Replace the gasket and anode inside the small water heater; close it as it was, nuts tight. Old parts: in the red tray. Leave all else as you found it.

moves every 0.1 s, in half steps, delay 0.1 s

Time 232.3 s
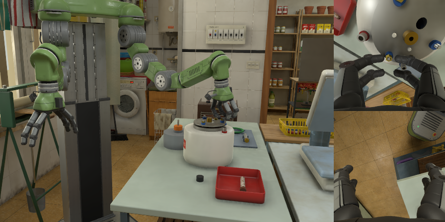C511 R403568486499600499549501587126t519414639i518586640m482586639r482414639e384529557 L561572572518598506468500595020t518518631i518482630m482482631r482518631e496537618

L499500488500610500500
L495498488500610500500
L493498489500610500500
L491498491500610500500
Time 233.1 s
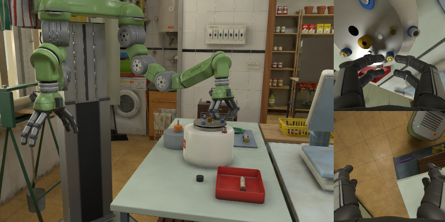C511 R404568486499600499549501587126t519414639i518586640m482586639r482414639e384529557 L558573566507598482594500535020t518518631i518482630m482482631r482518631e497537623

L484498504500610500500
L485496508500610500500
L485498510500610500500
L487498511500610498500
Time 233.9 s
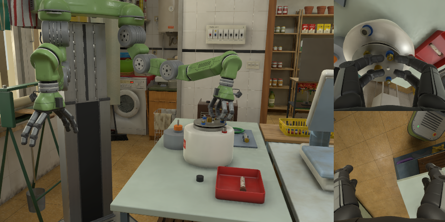C511 R404568486499600499549501587126t519414639i518586640m482586639r482414639e384529557 L553572569482598494530500405020t518518631i518482630m482482631r482518631e503522619

L500498516500608500500
L501496514500592498500
L501498512500570498500
L501498508500540500500
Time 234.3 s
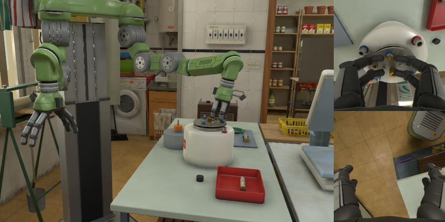C511 R404568486499600499549501587126t519414639i518586640m482586639r482414639e384529557 L553572572484598509451500413020t518518631i518482630m482482631r482518631e503512616

L498498504500514500500
hold
L498500502500500500500
hold
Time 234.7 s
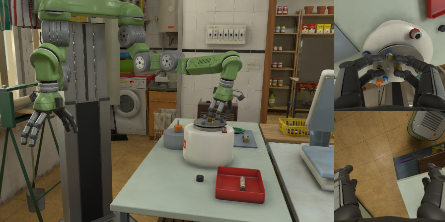C511 R404568486499600499549501587126t519414639i518586640m482586639r482414639e384529557 L553572573485598511441500419020t518518631i518482630m482482631r482518631e503512616

hold
Lt500497500i500502500m500503500r500497500
Lt500495500i500505500m500505500r500495500
Lt500495500m500505500r500495500
Lt500496500i500505500m500505500r500495500
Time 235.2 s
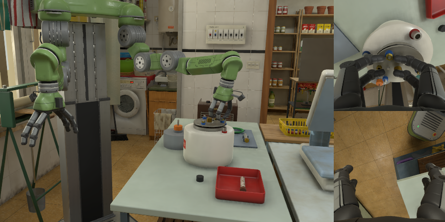C511 R404568486499600499549501587126t519414639i518586640m482586639r482414639e384529557 L553572573485598511441500419016t518515631i518483630m482484631r482516631e503512616

Lt500497500i500505500m500505500r500495500
Lt501502500i500500501m500505500r500495500
Li500499500m500505500r500495500
Lm500505500r500495500
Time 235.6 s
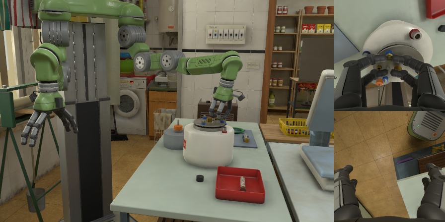C511 R403568486499600499549501587126t519414639i518586640m482586639r482414639e384529557 L553572573485598511441500419010t518513631i518487631m482491631r482509631e503512616

Lt500498499i500503499m500501499r500499499
Lt500495498i500507497m500504497r500496497
Lt500494497i500509496m500505496r500495496
hold
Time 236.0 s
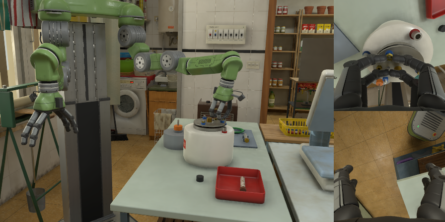C511 R404568486499600499549501587126t519414639i518586640m482586639r482414639e384529557 L553572573485598511441500419008t519512630i518488630m482494630r482506629e503512616

L496498502500496500500
L496498500500478500500
L496498496500454500500
L495500492500424500500
L495500490500402500500
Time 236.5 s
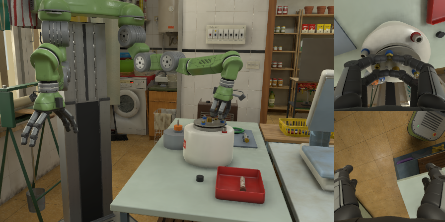C511 R403568486499600499549501587126t519414639i518586640m482586639r482414639e384529557 L553572572483598507462500408008t519512630i518488630m482494629r482506629e504515617

L497500488500392500500
L501500488498390500500
L503500490498390500500
L505500491500390500500
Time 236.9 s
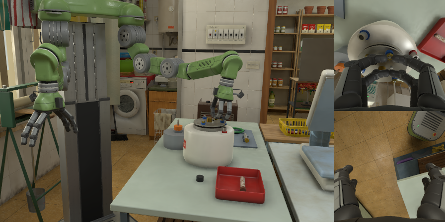C511 R403568486499600499549501587126t519414639i518586640m482586639r482414639e384529557 L553572568483598492539499408008t519512630i518489630m482494629r482506629e502524620

L509500493500390502500
L510500495498390502500
L512500499500390500500
L512500501500388500500
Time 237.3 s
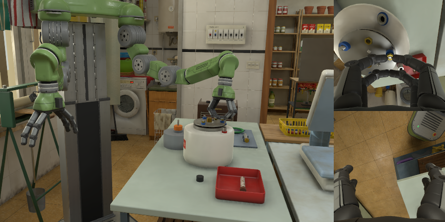C511 R403568486499600499549501587126t519414639i518586640m482586639r482414639e384529557 L555572566493598482594500465008t519513630i518489630m482494629r482506629e500533622

L513500505500388500500
L513500507500388500500
L511500511500390500500
L509500513500390500500
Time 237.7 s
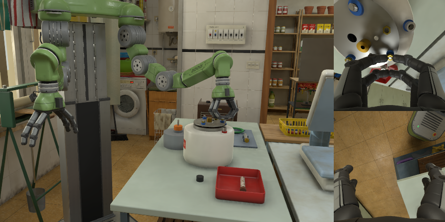C511 R404568486499600499549501587126t519414639i518586640m482586639r482414639e384529557 L559572566509598483590500544008t519513630i518489630m482494629r482506629e496538622

L507500513500390500500
L508502515500390500500
L504500518500388500500
L502500518500390500500
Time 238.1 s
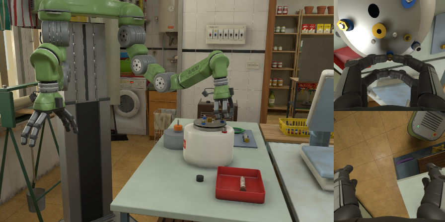C511 R403568486499600499549501587126t519414639i518586640m482586639r482414639e384529557 L561572568518598492539500592008t519512630i518489630m482494629r482506629e495538621

L498502518500390500500
L496500519500390500500
L492500517500390500500
L489500515500390500500
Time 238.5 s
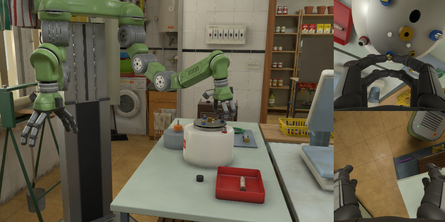C511 R403568486499600499549501587126t519414639i518586640m482586639r482414639e384529557 L561572572518598507460501591008t519511630i518488630m482494629r482506629e496536617

L488500515500390502500
L485500514500394502500
L487500509502408500500
L489500507502428500500
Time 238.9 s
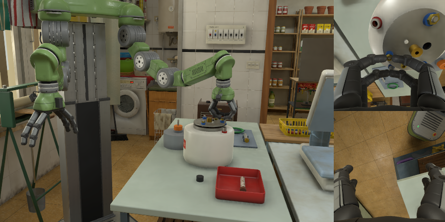C511 R404568486499600499549501587126t519414639i518586640m482586639r482414639e384529557 L558572574505598518403500526008t519511630i518488630m482494629r482506629e500530613

L491500507500460500500
hold
hold
hold
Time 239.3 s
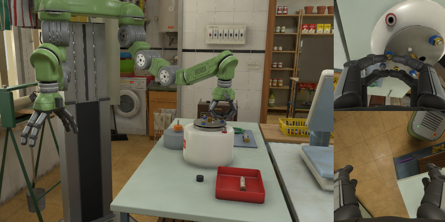C511 R404568486499600499549501587126t519414639i518586640m482586639r482414639e384529557 L557572574501598519400501501008t519511630i518488630m482494629r482506629e501529613

L496496504500500500500
hold
hold
hold
L496496504500500500500
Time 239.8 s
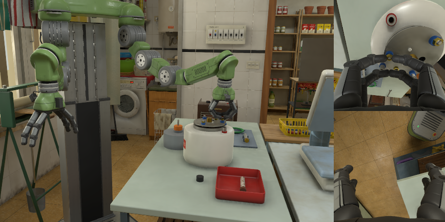C511 R404568486499600499549501587126t519414639i518586640m482586639r482414639e384529557 L557572574501598519400501500008t519511630i518488630m482494629r482506629e501529613

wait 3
Lt500498499i500506497m500503498r500497498
Lt500499500i500502500m500500499r500500499
Lt500501500i500499500m500499500r500501500
Lt500502500i500498500m500498500r500502500
Lt500503500i500497500m500497500r500503500
Lt500503500i500497500
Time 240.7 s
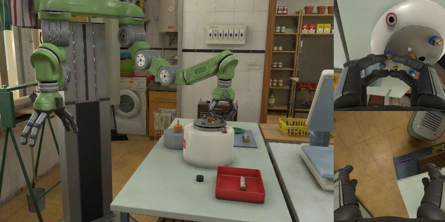C511 R403568486499600499549501587126t519414639i518586640m482586639r482414639e384529557 L557572574500598519400501499009t519512630i518487630m482493629r482507629e501529613

Lt500506500i500494500m500491501r500509501
Lt500504500i500497500
Li500498500m500493501r500507501
hold
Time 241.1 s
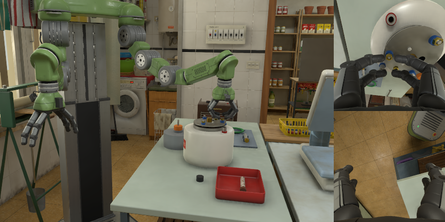C511 R404568486499600499549501587126t519414639i518586640m482586639r482414639e384529557 L557572574500598519400501500019t519518630i518482631m482486630r482514630e501529613

L498498504500506500500
L500500504500528500500m500499500r500501500
L504502504500552500500
L508500501500580500500t499500501
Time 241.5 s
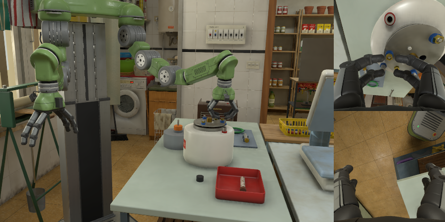C511 R404568486499600499549501587126t519414639i518586640m482586639r482414639e384529557 L558572574503598519401500513020t519518630i518482631m482482631r482518631e500531614

L510498499500598500500
L510498495500608500500
L507498493500610500500
L505498491500610498500
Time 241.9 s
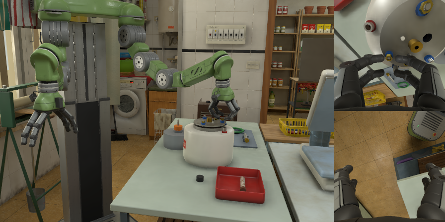C511 R403568486499600499549501587126t519414639i518586640m482586639r482414639e384529557 L560572573514598512435500576020t518518631i518482631m482482631r482518631e497535616

L505498489500608498500
L501498488500608500500
L499498486500610500500
L495498488500610500500
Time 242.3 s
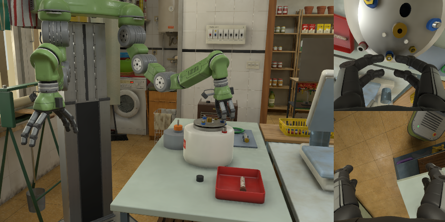C511 R403568486499600499549501587126t519414639i518586640m482586639r482414639e384529557 L561572570519598498510500599020t518518631i518482631m482482631r482518631e495538620

L493498491500610498500
L489498491500610498500
L487498493500610500500
L485498495500610500500
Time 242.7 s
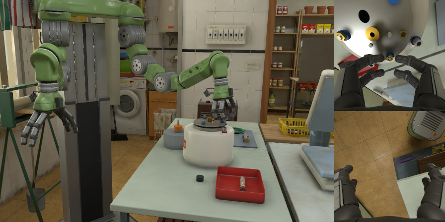C511 R404568486499600499549501587126t519414639i518586640m482586639r482414639e384529557 L560572567513598486573500568020t518518631i518482631m482482631r482518631e496538622

L486498497500610500500
L484500500500610500500
L484498504500610500500
L485498508500610498500
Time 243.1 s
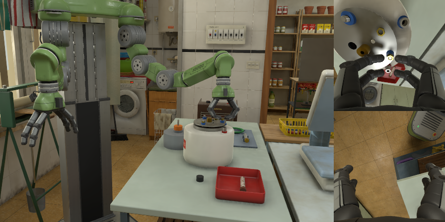C511 R404568486499600499549501587126t519414639i518586640m482586639r482414639e384529557 L556572566497598481599500484020t518518631i518482631m482482631r482518631e500533622

L485498510500610498500
L487498511500610500500
L489498513500610500500
L491496515500610500500
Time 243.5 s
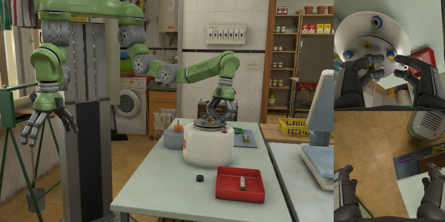C511 R404568486499600499549501587126t519414639i518586640m482586639r482414639e384529557 L553572568484598489556500417020t518518631i518482631m482482631r482518631e503524620

L494498517500612498500
L498498516500612498500
L500498516500606500500
L501496514500590500500
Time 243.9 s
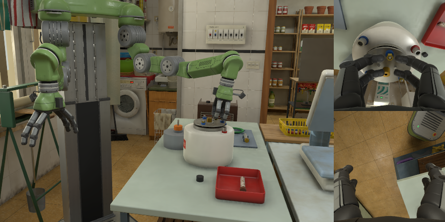C511 R404568486499600499549501587126t519414639i518586640m482586639r482414639e384529557 L553572571481598502488500401020t518518631i518482631m482482631r482518631e503517618

L503498512500568498500
L501498506500538500500
L498498504
hold
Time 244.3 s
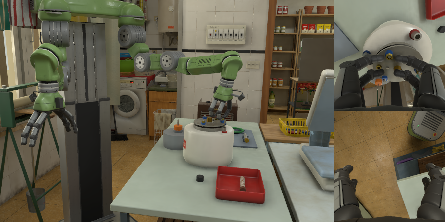C511 R403568486499600499549501587126t519414639i518586640m482586639r482414639e384529557 L553572573484598511441500419020t518518631i518482631m482482631r482518631e503511615

hold
Lt500496500i500503500m500503500r500497500
Lt500495500i500505500m500505500r500495500
Lt500495500i500505500
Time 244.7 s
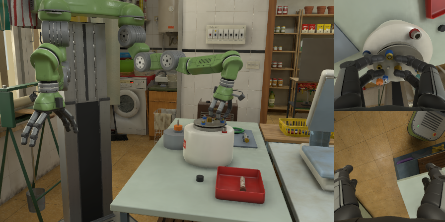C511 R404568486499600499549501587126t519414639i518586640m482586639r482414639e384529557 L553572573484598511441500419017t518516631i518483631m482483631r482517631e503511616

Lt500496500i500505500m500505500r500495500
Lt500497500i500505500m500505500r500495500
Lt500502500i500501500m500505500r500495500
Lm500505500r500495500
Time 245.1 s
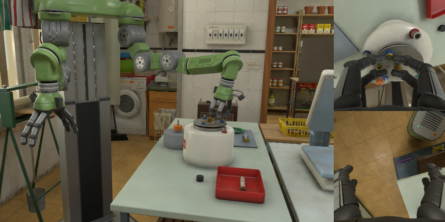C511 R403568486499600499549501587126t519414639i518586640m482586639r482414639e384529557 L553572573484598511441500419009t518513631i518488631m482490631r482510631e503511616

Li500500499m500505500r500495500
Lt500499499i500502499m500500499r500500499
Lt500496498i500505498m500502498r500498498
Lt500495498i500506497m500504497r500496497
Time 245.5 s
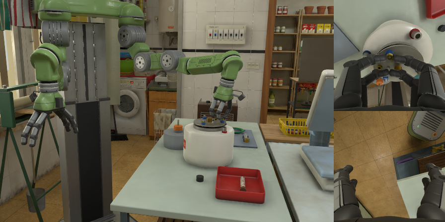C511 R404568486499600499549501587126t519414639i518586640m482586639r482414639e384529557 L553572573484598511441500419009t518513630i518488631m482492630r482508630e503511616

hold
L496500500500496500500i500507497
L496500498500476500500
L494500497500450500500m500504498r500496498
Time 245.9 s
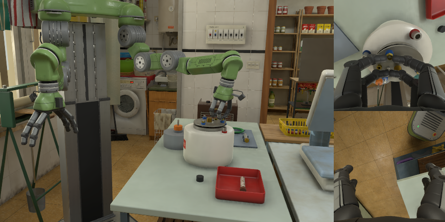C511 R404568486499600499549501587126t519414639i518586640m482586639r482414639e384529557 L553572573484598510447500415008t518512630i518488631m482494629r482506629e503512616

L493500493500422500500t500496499
L495500488500402500500
L497500488500392500500
L501500488500388500500i500508496
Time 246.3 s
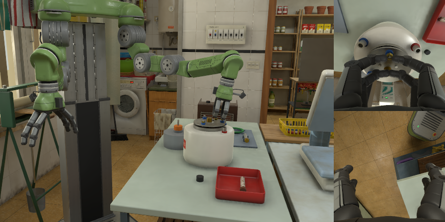C511 R403568486499600499549501587126t519414639i518586640m482586639r482414639e384529557 L552572570481598500500500400008t518512630i518488631m482494629r482506629e504517617

L503502490498388500500
L507502491498388500500
L509502493500388502500
L512502495500388502500
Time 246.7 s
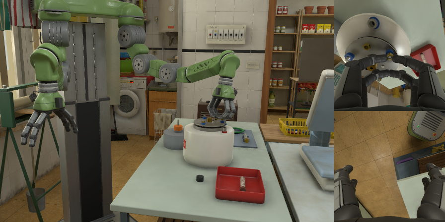C511 R403568486499600499549501587126t519414639i518586640m482586639r482414639e384529557 L554572566489598485580500440007t518512631i518489631m482494629r482506629e501529621

L512502499498388500500
L512502503498390500500
L513502505500390502500
L513502509500388502500
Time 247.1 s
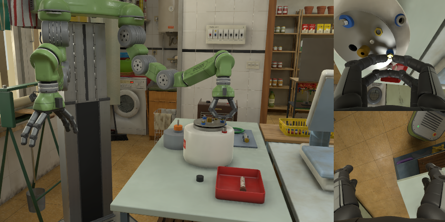C511 R403568486499600499549501587126t519414639i518586640m482586639r482414639e384529557 L558571565503598481599500516007t518512631i518489631m482494629r482506629e498536622

L511502511500388500500
L509502513500388500500
L508504515498388500500
L506504516498388500500
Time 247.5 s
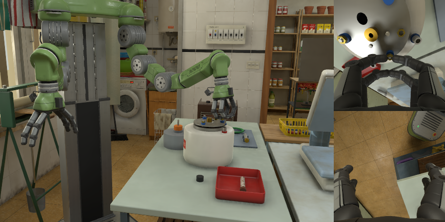C511 R403568486499600499549501587126t519414639i518586640m482586639r482414639e384529557 L561571568516598489555500583007t518512631i518489631m482494629r482506629e496538621

L504504518500390500500
L502504518500388500500
L498504518500388500500
L496502519500388500500
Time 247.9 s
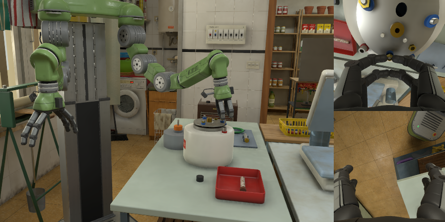C511 R403568486499600499549501587126t519414639i518586640m482586639r482414639e384529557 L561571571519598502487501599008t518512631i518488631m482494629r482506629e496537619

L492500517500388500500
L490498517502390502500
L488494515500390502500
L487488513500394500500
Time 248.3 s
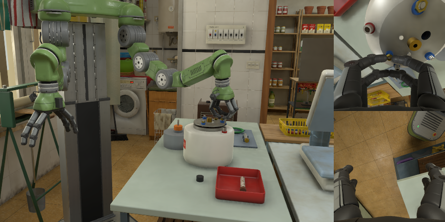C511 R404568486499600499549501587126t519414639i518586640m482586639r482414639e384529557 L559571574509598516414500550007t518511631i518488631m482494629r482506629e499532614

L487484509500408500500
L486484505500432500500
L490488505500464500500
hold
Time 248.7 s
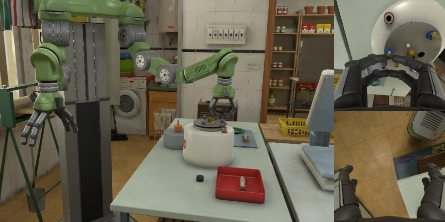C511 R403568486499600499549501587126t519414639i518586640m482586639r482414639e384529557 L557569575500598519400500501007t518512631i518489631m482494629r482506629e501527613

Re502502496 Lt501497497i500506497e500490498
Lt501498497i500504498m500501499r500499499
Li500503499m500501500r500499500
L496500502500500500500
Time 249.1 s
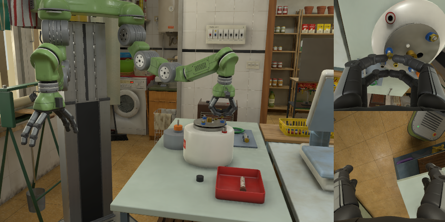C511 R404568486499600499549501587126t519414639i518586640m482586639r482414639e384529557 L557569575500598519400500501007t519512630i518489631m482494629r482506629e501525614

Lt500498499
hold
hold
Lt500497499i500504497m500503499r500497499
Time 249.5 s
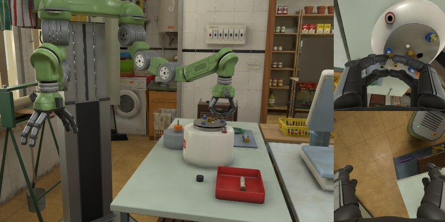C511 R403568486499600499549501587126t519414639i518586640m482586639r482414639e384529557 L557569575500598519400500501007t519512630i518489631m482493630r482507630e501526613

L498496504
hold
hold
L496498502500504500500
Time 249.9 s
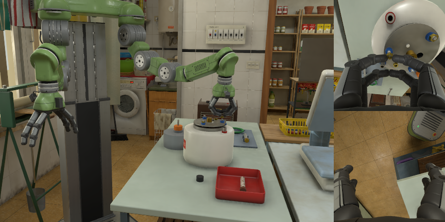C511 R404568486499600499549501587126t519414639i518586640m482586639r482414639e384529557 L557569575500598519400500501007t519512630i518489631m482494630r482506630e501525614

L496496498500520500500
L493496493500540500500
L491496487500562500500
L490496485500578500500
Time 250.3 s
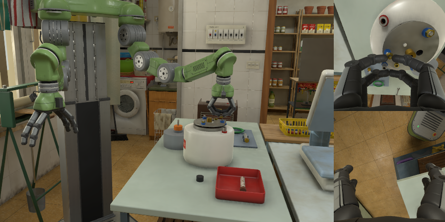C511 R404568486499600499549501587126t519414639i518586640m482586639r482414639e384529557 L556568573505598518404500529007t519512630i518489631m482494630r482506630e499527613

L488498483500592500500
L488498481500600500500i501506497m500504498r500496498
L490498481500602500500t499496498i501506497
L490498481500602500500i501507497
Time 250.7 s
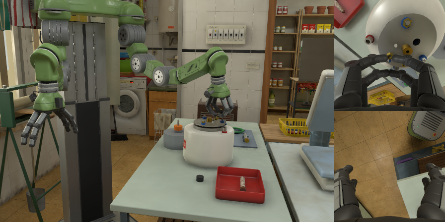C511 R403568486499600499549501587126t519414639i518586640m482586639r482414639e384529557 L555568569515598512439500579007t519512631i518489631m482494630r482506630e495530614

L488498479500604500500t500495497i501508496m500505497r500495497
L490498479500604500500i501508496
L490498481500602500500i501508496
L490498481498604500500i501508496
